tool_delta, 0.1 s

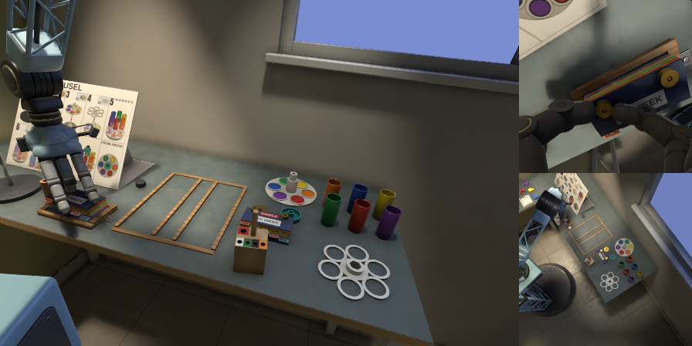R -467 417 593, 6 100 -6, 69 -8 -72, 18, tips 0 -23 158, 30 123 159, 0 18 160, -30 121 160. Camera 1268, 4 48 88, 100 -9 0

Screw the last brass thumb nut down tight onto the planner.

R500500500500498524496t500503499i500495504m500498499r500498501
